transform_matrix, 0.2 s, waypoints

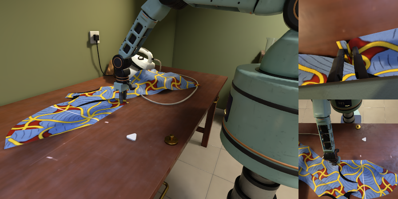R 678 -30 754, 0 0 -100, 0 100 0, 18. Camera 138 630 1150, 45 -80 -40, -86 -51 4
matrix: -1.000 0.001 0.004 0.678 0.001 1.000 0.000 -0.030 -0.004 0.000 -1.000 0.754; gripper: 0.018

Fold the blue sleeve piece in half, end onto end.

matrix: -1.000 0.001 0.003 0.678 0.001 1.000 0.000 -0.029 -0.003 0.000 -1.000 0.747; gripper: 0.012
